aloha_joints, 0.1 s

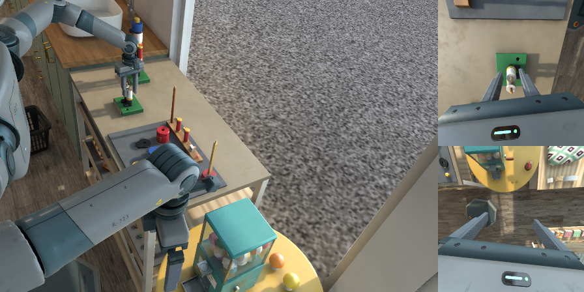R joints 3 116 7 117 118 -87 27, 408 -495 483, 0 0 -100, 0 -100 0, 128. L joints 80 74 -106 85 89 -64 -57, 516 616 105, 0 0 -100, -93 -36 0, 46. Torso joints 896. Base. Camera 284 -872 1168, 35 66 -67, 93 -33 16
[1.388, 1.297, -1.854, 1.489, 1.554, -1.111, -1.002, 0.36, 0.057, 2.020, 0.127, 2.040, 2.054, -1.526, 0.474, 1.00, 0.896, 0.000, 0.000, 0.000]

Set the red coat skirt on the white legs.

[1.397, 1.302, -1.850, 1.497, 1.552, -1.123, -0.997, 0.36, 0.058, 2.020, 0.126, 2.040, 2.054, -1.526, 0.475, 1.00, 0.896, 0.000, 0.000, 0.000]
